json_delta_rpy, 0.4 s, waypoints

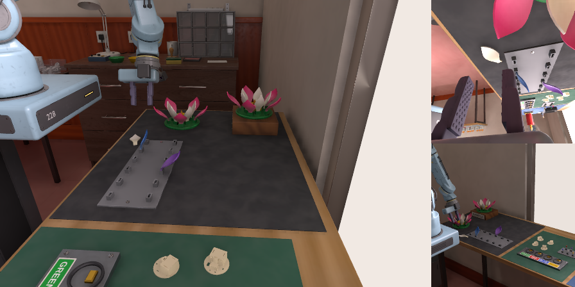R 365 111 93, 2 -37 -93, 100 2 1, 35. Camera 609 -618 324, -6 90 -44, 100 7 0

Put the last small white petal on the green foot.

{"arm": {"position": {"x": -25.2, "y": -20.0, "z": -43.6}, "rotation": {"roll": -15.8, "pitch": -0.1, "yaw": 17.0}}}
